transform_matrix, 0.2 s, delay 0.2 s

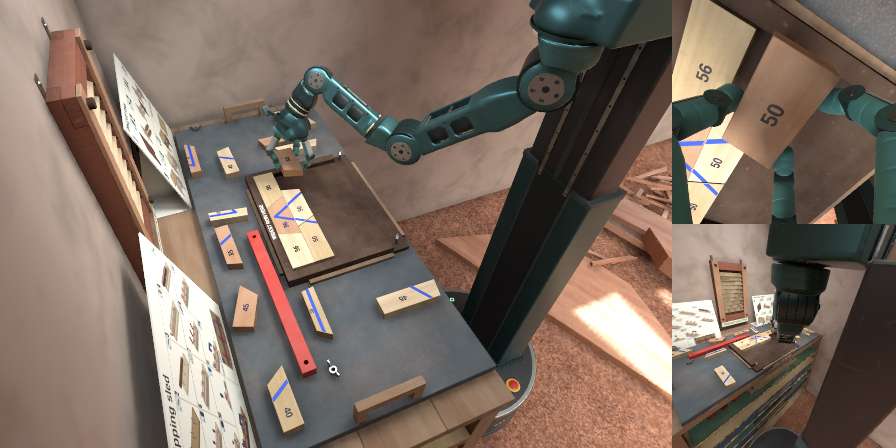R 486 -383 118, 4 -4 -100, -100 0 -4, 61, tips 0 -43 153, 32 18 152, -32 18 152. Base. Camera 752 558 872, -27 -64 -72, -92 38 1
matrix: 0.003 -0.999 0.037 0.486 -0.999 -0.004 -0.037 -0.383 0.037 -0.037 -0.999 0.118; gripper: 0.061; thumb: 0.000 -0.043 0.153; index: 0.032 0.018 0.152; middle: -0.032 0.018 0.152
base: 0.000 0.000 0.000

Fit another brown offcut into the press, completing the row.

matrix: -0.005 -1.000 0.014 0.477 -1.000 0.005 0.001 -0.369 -0.001 -0.014 -1.000 0.088; gripper: 0.046; thumb: 0.000 -0.030 0.150; index: 0.029 0.009 0.150; middle: -0.029 0.009 0.150
